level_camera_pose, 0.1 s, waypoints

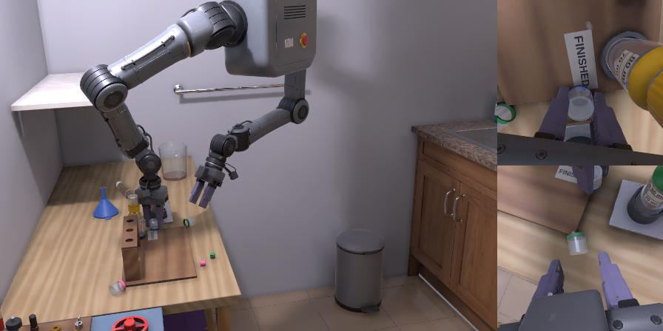R -189 643 1580, -42 83 -37, -66 0 75, 46. L -329 684 1512, 0 100 0, -99 0 14, 29. Base. Camera 717, -1 31 95, 100 3 0
R453661645458583463434500575046 L418671628500600500401500514029 B500500500

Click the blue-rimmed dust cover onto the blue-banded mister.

R453660645457582462434500575046 L417658630500600500401500514000
